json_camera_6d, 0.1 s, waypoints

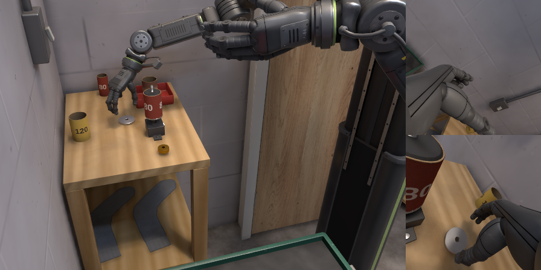R -242 -89 1175, 0 84 54, -68 39 -62, 64, tips 13 1 105, 20 77 105, 6 77 105, -8 34 55, -19 34 49. L 42 -177 552, -67 -42 61, 72 -58 38, 81, tips 13 10 103, 18 -89 104, 3 -89 105, -11 -90 102, -24 -88 86. Base. Camera 1474, 0 -84 -54
{"right": {"position": [-0.242, -0.089, 1.175], "rotation": [0.732, 0.367, -0.573, -0.681, 0.392, -0.619], "gripper": 0.064, "thumb": [0.013, 0.001, 0.105], "index": [0.020, 0.077, 0.105], "middle": [0.006, 0.077, 0.105], "ring": [-0.008, 0.034, 0.055], "little": [-0.019, 0.034, 0.049]}, "left": {"position": [0.042, -0.177, 0.552], "rotation": [-0.195, -0.698, -0.689, 0.719, -0.580, 0.383], "gripper": 0.081, "thumb": [0.013, 0.010, 0.103], "index": [0.018, -0.089, 0.104], "middle": [0.003, -0.089, 0.105], "ring": [-0.011, -0.090, 0.102], "little": [-0.024, -0.088, 0.086]}, "base": [0.000, 0.000, 0.000]}

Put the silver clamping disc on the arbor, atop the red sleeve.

{"right": {"position": [-0.242, -0.066, 1.189], "rotation": [0.719, 0.371, -0.588, -0.695, 0.381, -0.609], "gripper": 0.063, "thumb": [0.012, 0.001, 0.105], "index": [0.020, 0.077, 0.105], "middle": [0.005, 0.078, 0.105], "ring": [-0.008, 0.034, 0.055], "little": [-0.018, 0.034, 0.049]}, "left": {"position": [0.042, -0.177, 0.552], "rotation": [-0.194, -0.697, -0.690, 0.719, -0.579, 0.383], "gripper": 0.081, "thumb": [0.013, 0.010, 0.103], "index": [0.018, -0.089, 0.104], "middle": [0.003, -0.089, 0.105], "ring": [-0.011, -0.090, 0.102], "little": [-0.024, -0.088, 0.086]}, "base": [0.000, 0.000, 0.000]}
